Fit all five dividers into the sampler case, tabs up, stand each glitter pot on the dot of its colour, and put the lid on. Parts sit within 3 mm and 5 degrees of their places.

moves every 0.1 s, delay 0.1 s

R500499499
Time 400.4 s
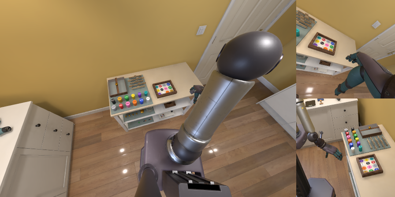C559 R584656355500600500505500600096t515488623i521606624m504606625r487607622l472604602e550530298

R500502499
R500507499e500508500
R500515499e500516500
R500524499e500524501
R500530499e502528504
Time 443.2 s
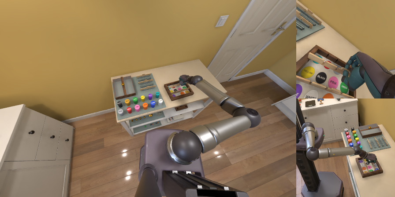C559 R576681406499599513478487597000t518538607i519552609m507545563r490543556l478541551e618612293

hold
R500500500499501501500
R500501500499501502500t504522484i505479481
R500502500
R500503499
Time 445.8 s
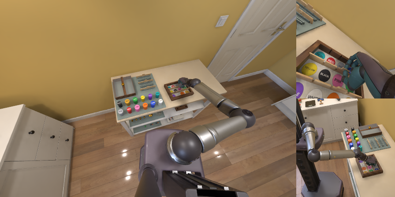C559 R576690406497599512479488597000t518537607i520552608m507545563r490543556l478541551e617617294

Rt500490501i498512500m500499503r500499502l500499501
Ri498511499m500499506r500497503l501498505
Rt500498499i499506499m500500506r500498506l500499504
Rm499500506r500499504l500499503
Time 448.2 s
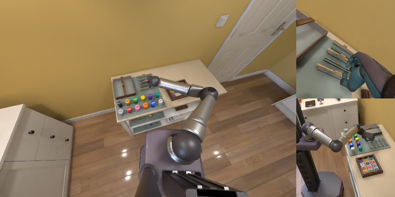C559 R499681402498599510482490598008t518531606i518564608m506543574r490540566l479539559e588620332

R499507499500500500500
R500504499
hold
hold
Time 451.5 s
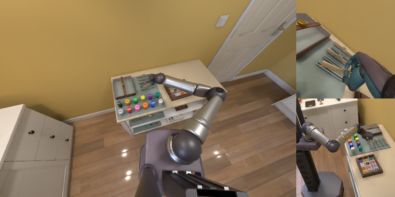C559 R506674400497599510464490593000t516538606i519552608m506544565r491541557l479540552e594615327

R533499496500476501500e526490473
R533499496500476500500
R533499496500476500500r500502499l500501500
R532499496500477500500e516511479
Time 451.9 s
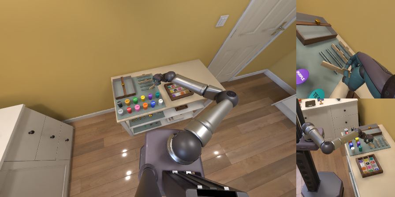C559 R516673399494600508440490580000t516538606i519552608m506545563r490542557l478541551e603610318

R532499496500476501500
R531499496500476501500
R531499496500475500500
R531499495500475500500
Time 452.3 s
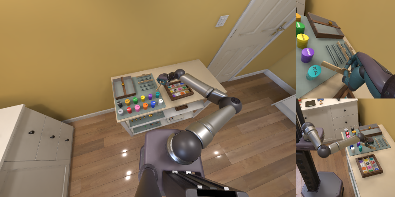C559 R527673398492599506421490561000t516538606i519552608m506545563r490543556l478542551e608615311

R531499495500476500500
R532499495500476500500
R531499495500476500500e496514502
R531499496500475500500e494512505
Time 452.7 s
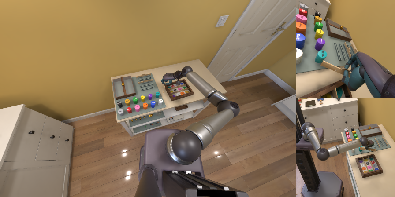C559 R538673397491599504407490537000t516538606i519552608m506545563r490543556l478542551e609622309

R531499496500475500500
R531500496500476500500
R531499495500476500500
R531499495500476500500
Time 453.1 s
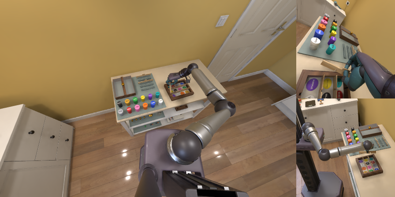C559 R548673395489599501401489509000t516538606i519552609m506545563r490543556l478542551e607625311

R529502496500478500500
R525507497500481500500
R517512497500486500500
R510515498e492508508
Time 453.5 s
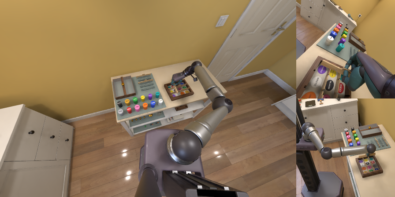C559 R558674394489599499402489485000t516538606i519552609m506545563r490543556l478542551e604623315

R504514498500496499500t506522484
R501511499
R500506499
R500504499
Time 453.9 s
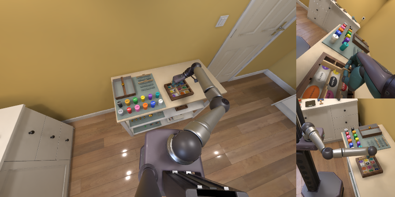C559 R560679394489599498403489479000t517538606i519552609m506545563r490543556l478542551e602626317

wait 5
R499499499
hold
R498499499
hold
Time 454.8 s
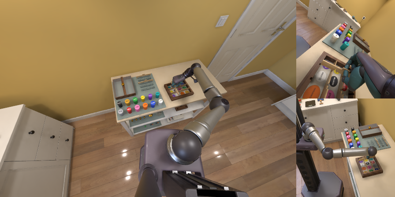C559 R560680394490599498403490479000t517538606i519552609m506545563r490543556l478542551e602626317

hold
hold
R499502498498500501500
R499504498496500501500
R499505498
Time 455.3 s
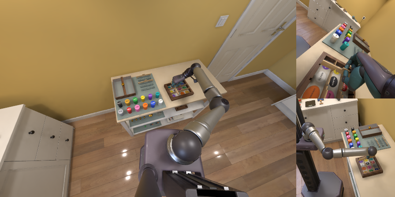C559 R559680394490599498403489479000t517538606i519552609m506545563r490543556l478542551e602626317

R499504499
R500503499
R500504499
R500504499
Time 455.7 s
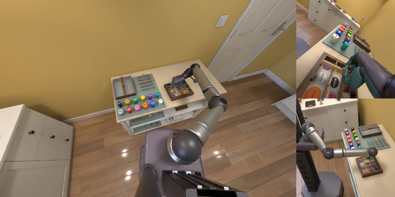C559 R559682393489599495403488480000t517538606i519552609m506545563r490543556l478542551e601627318

R500505499t507522485
R500504499
hold
R499501499
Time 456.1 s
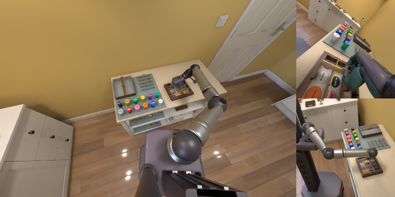C559 R559684393489599495403488480000t517538606i519552609m506545563r490543556l478542551e601628318

hold
hold
hold
R500505499
R500511499
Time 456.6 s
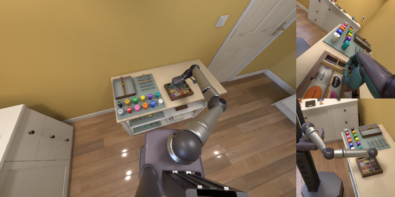C559 R559684393489599495403488480000t517538606i519552609m506545563r490543556l478542551e600628318

R500516499
R499515499
R499511499
hold
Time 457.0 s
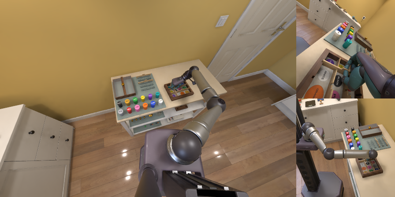C559 R559689393489599495403488480000t517538606i519552609m506545563r490543556l478542551e600630318

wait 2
Rt506517489i504484487
Rt502506497i501494496
Rt500499500i500501500
Rt500497500i500503500
Rt500494501i499505500
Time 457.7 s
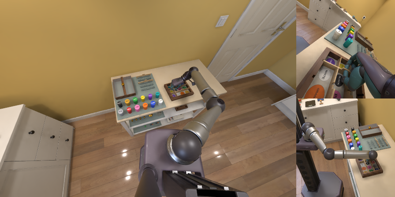C559 R559690393489599495403488480000t517537606i519553608m506545563r490543556l478542551e600630318

Rt500490501i498512500m500499505r500498503l501498502
Rt501494501i499509500m500498507r500497504l501497503
Rt501499500i500505500m500499507r500498507l500499504
R500497499m500500506l500499503
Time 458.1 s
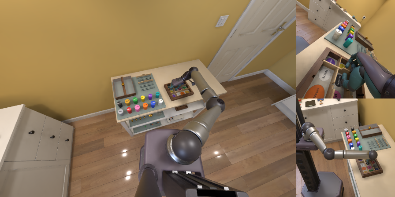C559 R559690393489599495403488480009t517529607i518564608m506543569r490541559l479539554e600630318

R500487499i500499499r500499503e501498500
R499476499500501500500t500501500m500501503r500500502l500500502
R492469502500505500500r500500502l501500502
R484469506500511500500r500500502
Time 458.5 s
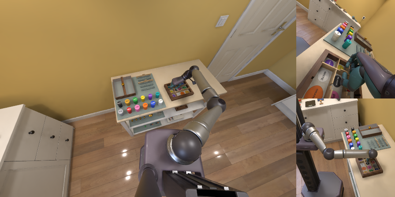C559 R559685393489599495403488480008t518530607i518563608m506543574r490540564l478539557e600629318

R475478510500517500500l500500502
R469488512500521500500r500500501l500500502
R465496513501523500500e504505494
R464498513501524500500e503506495
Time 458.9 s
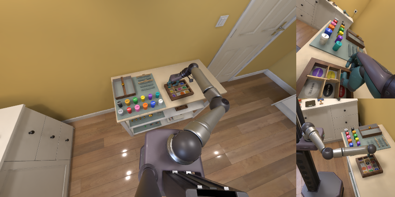C559 R551679397489599497401489499007t518531607i518563608m506544574r490540566l479539559e602626317

R465499513501524500500
R465499513501524500500
R465499514501524500500
R464499514501524500500
